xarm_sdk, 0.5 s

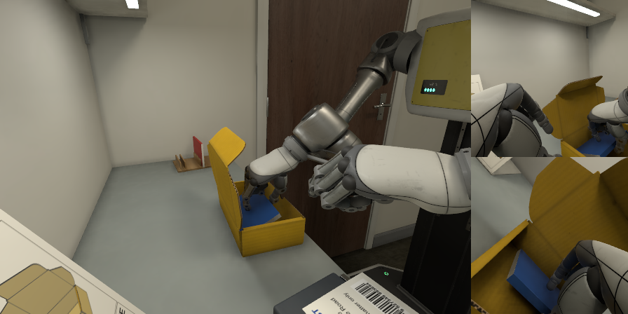R 684 -18 49, 7 -28 -96, 99 -6 8, 22, tips 14 23 135, 15 77 135, 7 46 74, -11 44 69. L 662 191 172, 7 -66 -75, -84 36 -40, 18, tips 15 -27 134, 16 -75 135, 7 -47 80, -11 -44 71. Base. Camera 892 441 343, -30 -90 -32, -95 32 -2
right.set_servo_cartesian([684.2, -18.5, 48.9, 174.9, 15.8, 85.4])
right.set_gripper_position(183)
right.move_thumb(13.9, 22.6, 134.5)
right.move_index(15.3, 76.5, 135.5)
right.move_middle(7.2, 45.5, 74.5)
right.move_ring(-10.7, 44.0, 68.8)
left.set_servo_cartesian([662.2, 190.5, 172.0, -151.9, -32.3, -129.1])
left.set_gripper_position(151)
left.move_thumb(14.6, -26.6, 134.3)
left.move_index(16.3, -75.1, 135.4)
left.move_middle(7.1, -47.2, 79.8)
left.move_ring(-10.5, -43.6, 71.1)
base.move(0.0, 0.0, 0.0)

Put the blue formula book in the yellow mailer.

right.set_servo_cartesian([687.5, -18.3, 40.9, 183.0, 15.1, 87.6])
right.set_gripper_position(388)
right.move_thumb(11.4, 5.7, 132.5)
right.move_index(18.1, 96.0, 134.6)
right.move_middle(6.2, 46.8, 79.8)
right.move_ring(-10.8, 43.7, 70.3)
left.set_servo_cartesian([661.8, 190.5, 171.1, -151.8, -32.2, -129.6])
left.set_gripper_position(149)
left.move_thumb(14.7, -26.1, 134.3)
left.move_index(15.9, -75.0, 135.2)
left.move_middle(7.1, -47.2, 79.9)
left.move_ring(-10.6, -43.6, 70.8)
